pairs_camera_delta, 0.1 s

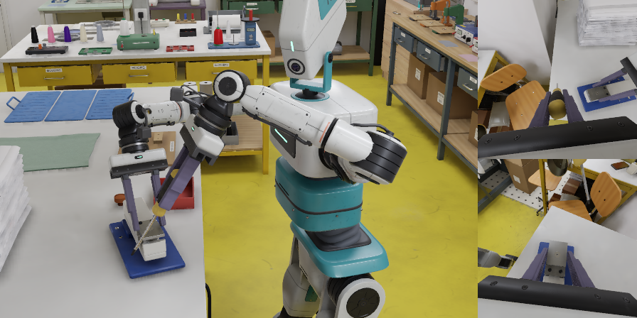R -206 147 1413, 21 97 -14, -93 15 -33, 50. L -146 78 1216, -52 83 20, -26 -38 89, 29. Base. Camera 791, -1 -92 -39

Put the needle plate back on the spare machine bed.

R: position x=+0 y=+4 z=+2 grip=-11 | L: position x=+0 y=+0 z=+0 grip=-19 | base forward=+0 left=+0 turn_left=+0.0
